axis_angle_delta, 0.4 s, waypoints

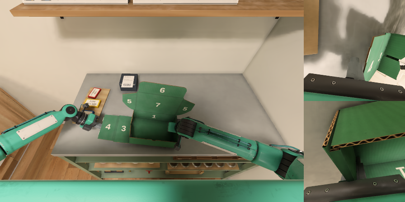R 495 -126 874, 45 12 -89, 5 99 16, 9. L 491 267 880, -5 -71 -70, -4 -70 71, 0. Base. Head 0 52. Camera 130 1 1592, 62 0 -79, 0 -100 0

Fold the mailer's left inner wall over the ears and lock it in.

right position: 0.1 0.2 -0.4; rotation: -0.99 -0.17 -0.01 6.2; gripper: 0.0
left position: -0.3 -3.1 4.2; rotation: 0.99 -0.17 -0.01 3.8; gripper: 2.5
base: 0.0 0.0 0.0
